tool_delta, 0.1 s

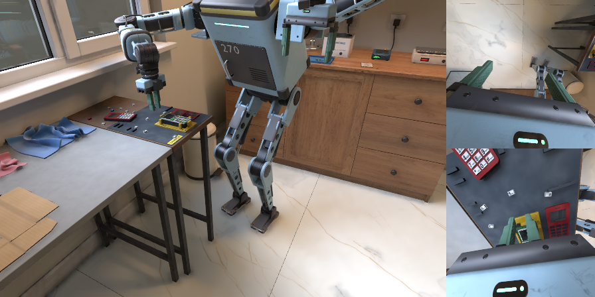R -286 461 1095, 0 100 0, 54 0 84, 21. L 214 195 790, 0 100 0, -76 0 65, 110. Base. Camera 1288, -1 52 85, 100 3 0

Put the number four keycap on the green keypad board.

R558503502500500506500 L500500500500500500500 B500500500
